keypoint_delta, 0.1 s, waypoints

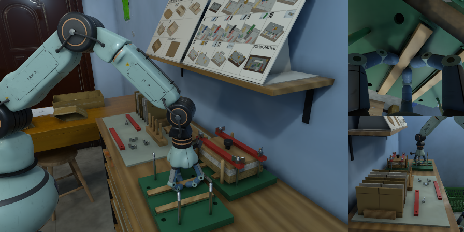R 11 485 660, -1 100 0, 36 1 -93, 20, tips 0 -22 132, 13 10 131, -12 10 131. Base. Camera 513, -1 35 94, 100 4 0

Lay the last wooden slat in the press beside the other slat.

R499502501500500502504500494t500499500i501500500m499500500 B500500500
